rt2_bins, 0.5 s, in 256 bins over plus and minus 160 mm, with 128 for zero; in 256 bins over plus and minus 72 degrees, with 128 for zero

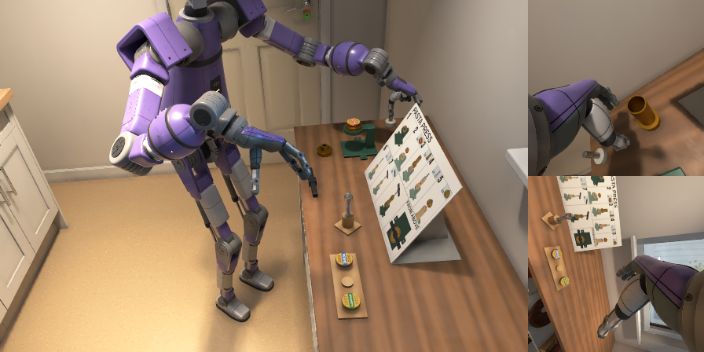R 537 -369 371, 57 -40 -72, 57 82 0, 96, tips 15 -12 123, 21 106 124, 4 106 125, -13 107 122. L 543 398 146, 0 0 -100, -81 -59 0, 65, tips 15 -7 124, 24 -87 125, 6 -87 125, -10 -40 66. Base. Camera 1013 -1019 1014, -49 62 -61, 82 56 -9

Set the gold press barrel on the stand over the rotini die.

0 128 128 128 128 128 128 0 128 128 128 128 128 128 128 128 128 128 128 128 158 115 128 128 128 127 83 128 128 128 128 128 128 128 128 128 128 128 128 128 128 128
